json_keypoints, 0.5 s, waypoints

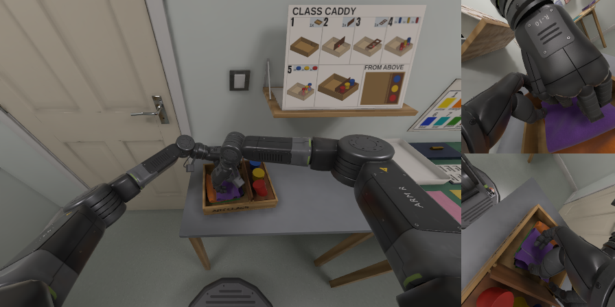R 459 1 76, 19 -41 -89, -11 89 -44, 41, tips 15 19 125, 24 75 125, 6 74 125, -10 40 66, -21 39 59. L 545 -4 84, 1 -44 -90, -10 89 -44, 32, tips 15 -23 125, 24 -70 125, 6 -70 125, -10 -40 66, -21 -40 59. Base. Head 0 42. Camera 95 0 614, 72 0 -70, 0 -100 0
{"right": {"points": [437.1, 50.3, 183.5, 462.7, -26.3, 89.7, 456.2, 28.0, 63.3], "thumb": [14.9, 18.8, 124.5], "index": [23.6, 74.6, 125.2], "middle": [6.3, 74.3, 125.5], "ring": [-10.0, 40.3, 65.6], "little": [-21.5, 39.5, 59.3]}, "left": {"points": [543.2, 48.2, 191.9, 542.2, 18.8, 72.7, 547.6, -27.7, 95.6], "thumb": [15.1, -23.2, 124.6], "index": [24.0, -70.1, 125.1], "middle": [6.4, -70.5, 125.0], "ring": [-10.2, -40.0, 65.9], "little": [-21.2, -39.5, 59.3]}, "base": [0.0, 0.0, 0.000], "head": [-0.001, 0.732]}

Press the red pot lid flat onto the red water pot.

{"right": {"points": [438.0, 45.1, 229.1, 460.3, -30.5, 133.7, 455.3, 24.6, 108.3], "thumb": [15.2, 18.5, 124.0], "index": [23.6, 74.6, 125.1], "middle": [6.2, 74.3, 125.6], "ring": [-10.3, 40.6, 65.5], "little": [-21.3, 39.5, 59.3]}, "left": {"points": [543.1, 68.9, 240.7, 543.9, 40.6, 121.2, 550.4, -6.0, 143.6], "thumb": [15.3, -23.3, 124.6], "index": [23.9, -70.9, 125.3], "middle": [6.2, -71.3, 125.8], "ring": [-10.3, -39.9, 65.9], "little": [-21.5, -39.6, 58.6]}, "base": [0.0, 0.1, 0.000]}
